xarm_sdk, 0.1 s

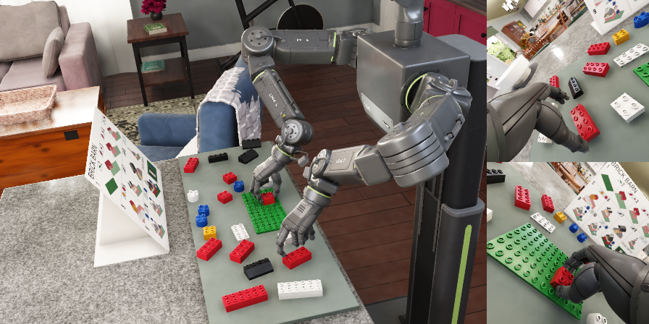R 426 -37 37, 0 0 -100, 100 -1 0, 26, tips 12 21 104, 20 58 105, 5 59 105, -9 36 47, -18 35 43. L 419 222 66, 0 0 -100, -94 -34 1, 76, tips 13 5 104, 20 -84 106, 5 -84 105, -9 -34 55, -18 -33 50. Base. Camera 670 1156 853, -13 -86 -50, -97 21 -9
right.set_servo_cartesian([426.2, -36.7, 37.3, 179.7, 0.0, 89.3])
right.set_gripper_position(269)
right.move_thumb(12.4, 20.5, 104.0)
right.move_index(20.4, 58.4, 105.2)
right.move_middle(4.9, 58.8, 104.6)
right.move_ring(-8.5, 35.9, 47.2)
right.move_little(-18.3, 35.0, 42.5)
left.set_servo_cartesian([418.7, 222.2, 65.7, 179.6, -0.2, -70.1])
left.set_gripper_position(805)
left.move_thumb(13.0, 4.9, 104.4)
left.move_index(19.9, -84.0, 105.5)
left.move_middle(5.2, -84.1, 105.2)
left.move_ring(-8.6, -33.5, 55.3)
left.move_little(-18.1, -32.7, 50.1)
base.move(0.0, 0.0, 0.0)

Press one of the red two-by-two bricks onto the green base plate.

right.set_servo_cartesian([425.3, -36.8, 37.7, 180.1, 0.1, 89.4])
right.set_gripper_position(112)
right.move_thumb(13.4, 35.5, 100.0)
right.move_index(19.4, 50.4, 103.2)
right.move_middle(4.9, 51.8, 102.6)
right.move_ring(-9.0, 35.3, 47.0)
right.move_little(-17.8, 34.3, 43.1)
left.set_servo_cartesian([420.1, 222.0, 60.9, 180.2, 0.1, -70.1])
left.set_gripper_position(808)
left.move_thumb(12.9, 5.1, 104.3)
left.move_index(20.3, -84.0, 105.4)
left.move_middle(5.2, -84.3, 105.2)
left.move_ring(-9.4, -34.0, 56.0)
left.move_little(-18.1, -32.8, 50.5)
